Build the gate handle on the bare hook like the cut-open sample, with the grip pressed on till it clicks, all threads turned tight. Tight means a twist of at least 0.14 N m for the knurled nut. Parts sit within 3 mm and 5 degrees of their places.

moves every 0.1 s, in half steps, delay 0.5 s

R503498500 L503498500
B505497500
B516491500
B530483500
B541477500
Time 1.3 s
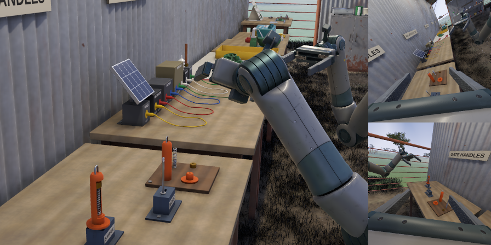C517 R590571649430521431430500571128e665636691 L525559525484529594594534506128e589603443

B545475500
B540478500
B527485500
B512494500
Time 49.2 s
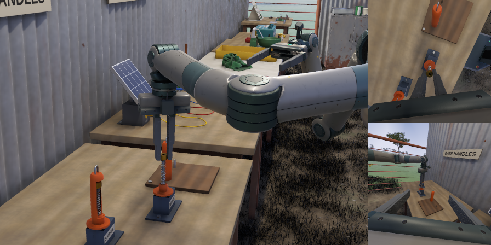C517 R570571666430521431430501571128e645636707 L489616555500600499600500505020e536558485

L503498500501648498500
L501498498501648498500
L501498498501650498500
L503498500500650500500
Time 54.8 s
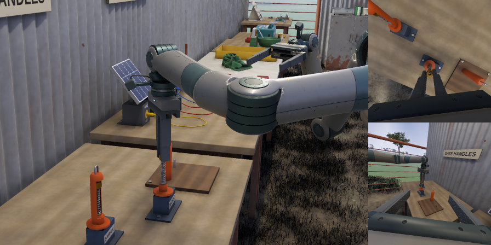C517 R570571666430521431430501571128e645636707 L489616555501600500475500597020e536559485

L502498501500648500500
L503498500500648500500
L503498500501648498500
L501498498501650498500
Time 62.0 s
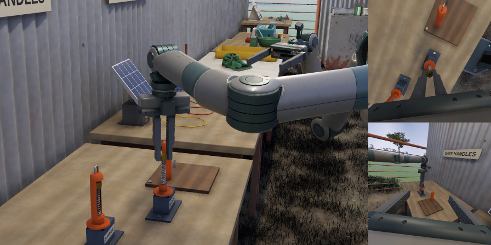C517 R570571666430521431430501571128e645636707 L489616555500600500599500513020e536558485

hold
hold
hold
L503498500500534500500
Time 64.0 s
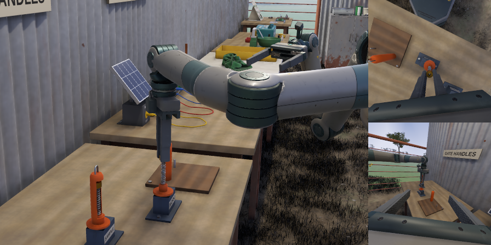C517 R570571666430521431430501571128e645636708 L489616555500600500531500405020e536556485

hold
hold
hold
hold
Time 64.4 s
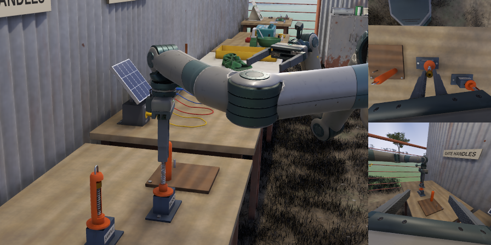C517 R570571666430521431430501571128e645636708 L489616555500600500487500401021e536556485

L503498500500534500500
L503498500500568500500
L503498500500596500500
L503498500500600500500
L503498500500574500500
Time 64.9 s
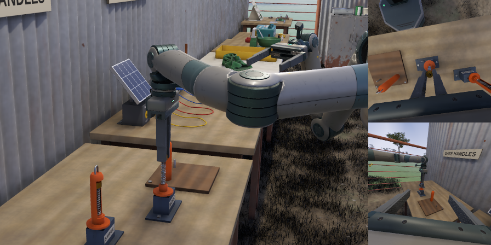C517 R570571666430521431430501571128e645636708 L489616555500600500475500403020e536556485

L501498498500542500500
hold
hold
hold
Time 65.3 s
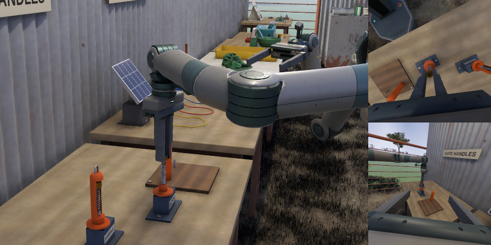C517 R570571666430521431430501571128e645636708 L489616555500600500443500418021e536556485

hold
hold
hold
L502498497
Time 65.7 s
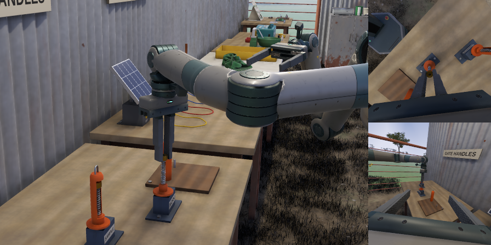C517 R570571666430521431430501571128e645636708 L489616555500600500425500434020e536556485

hold
hold
L502498497500502500525
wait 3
L501498498500478500500
L501496498500438500500
L503496500500400500500
L503494500502376501500
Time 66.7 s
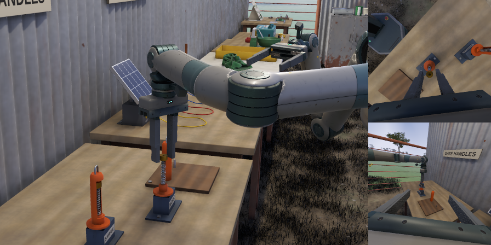C517 R570571666430521431430501571128e645636708 L489616555500600500424500435045e537556484

L503494500502368501500e500498500
L501494498502366501500
L501494498500366500500
L501494498500366500500
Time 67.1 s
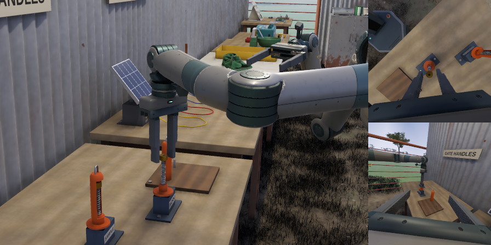C517 R570571666430521431430501571128e645636708 L489616554500600500437500422045e537556484

L503494500500366500500
L503496500500366500500
L503496500500368500500
L503496500500368500500
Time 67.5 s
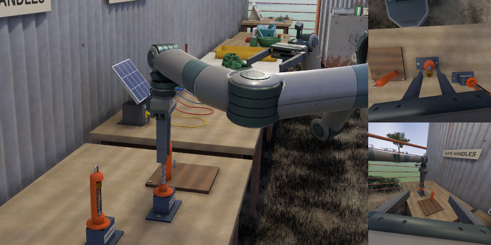C517 R570571666430521431430501571128e645636708 L489615554500600500496500400045e537556484

L501494498500366500500
L501494498502366501500
L501488498502388501500
L503476500500428500500
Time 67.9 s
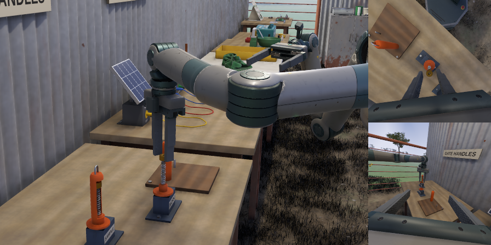C517 R570571666430521431430501571128e645636708 L489615554500600500565500424045e536556485

L504460505503464502521
L506440515506480505500
L510442530511482511500e501474496
L515462547518474516500
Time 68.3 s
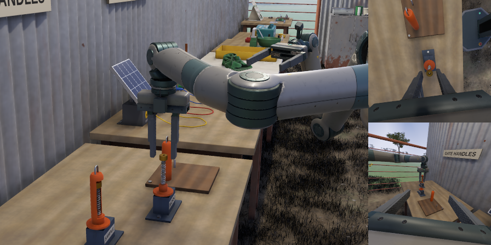C517 R570571666430521431430501571128e645636708 L489614554500600500599500489045e536557485

L517488556523468520500
L518506562524466521500
L518512562526466522500
L518514565527466521500
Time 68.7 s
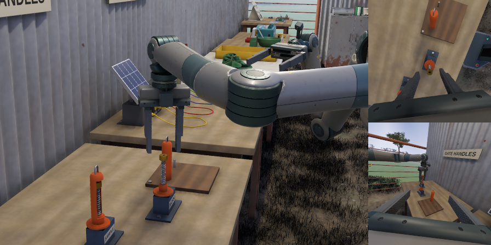C517 R570571666430521431430501571128e645636707 L489608556499600502597501523066e537553484

L518514565527464521500
L518514565527464521500
L518516562526464522500
L518514562526464522500
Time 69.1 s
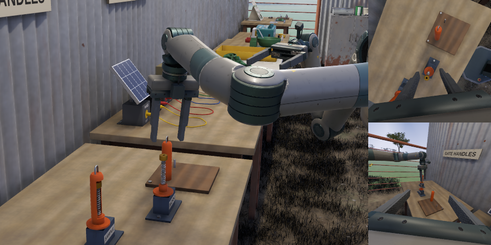C517 R570571666430521431430501571128e645636707 L491606565486598512591508540066e538555482

L518514562526464522500
L518514562527464521500
L518514559526464522500
L518514559526464522500e491548544
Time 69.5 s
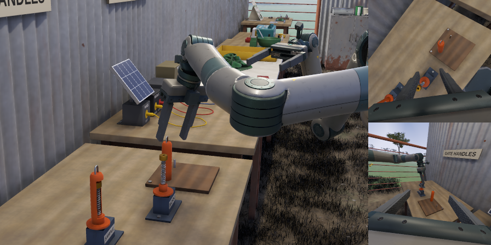C517 R570571666431521431430501571128e645636707 L493608574473594520582511557066e538559481

L518512559526466522500
L516512558526466522500
L512522557526466522500
L501534554524468521500
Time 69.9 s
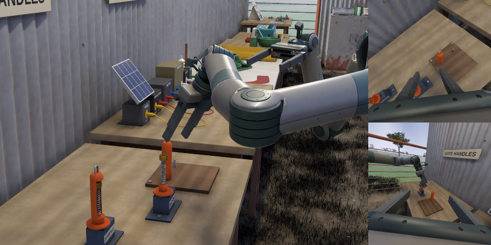C517 R570571666430521431430501571128e645636707 L496611586455585526565511575066e538568485

L491544544519474515500
L485542529513484510500
L486532515
hold
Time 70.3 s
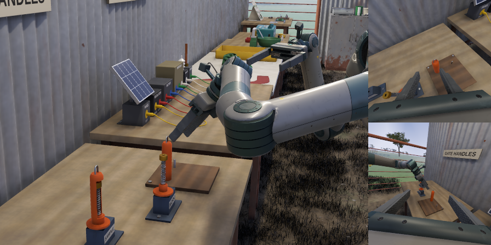C517 R570571666430521431430501571128e645636707 L499613595440575527548506588066e536577494

hold
hold
hold
L494508501500500500484
